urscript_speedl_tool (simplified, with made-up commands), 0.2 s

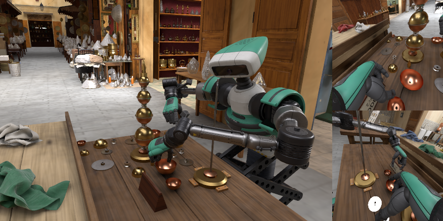R 77 393 1087, 39 91 -14, -32 -1 -95, 72, tips 15 -12 123, 15 105 124, 6 44 74, -10 40 65, -22 39 59. L -9 459 881, 14 91 40, 95 -1 -30, 25, tips 15 -19 125, 15 -74 125, 6 -44 74, -10 -40 66, -22 -39 60. Base. Camera 578, 1 29 96, 100 -2 0

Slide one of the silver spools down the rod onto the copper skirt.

right: speedl(in_tool([-0.053, -0.119, -0.166, -0.04, 0.02, 0.08]), a=5)
right: rq_move(64)
right: set_thumb([0.000, 0.000, 0.000])
right: set_index([0.000, 0.000, 0.000])
right: set_middle([0.000, 0.000, 0.000])
right: set_ring([0.000, 0.000, 0.000])
right: set_little([0.000, 0.000, 0.000])
left: speedl(in_tool([0.042, -0.210, 0.098, 0.02, 0.01, -0.02]), a=5)
left: rq_move(189)
left: set_thumb([0.000, 0.000, 0.000])
left: set_index([0.000, 0.000, 0.000])
left: set_middle([0.000, 0.000, 0.000])
left: set_ring([0.000, 0.000, 0.000])
left: set_little([0.000, 0.000, 0.000])
set_base([0.000, 0.000, 0.00])
